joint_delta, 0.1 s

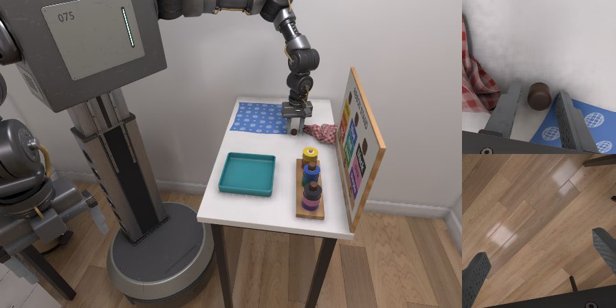R joints 110 44 -114 113 -75 9 157, 484 -315 1048, 0 0 -100, 0 100 0, 110. L joints 77 66 -119 90 -48 -5 -115, 405 533 798, 0 -1 -100, -74 -67 0, 38. Torso joints 812. Base. Camera 878 -301 1451, -55 54 -63, 73 68 -6

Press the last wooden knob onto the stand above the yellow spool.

L499500500500501499500500 B500500500
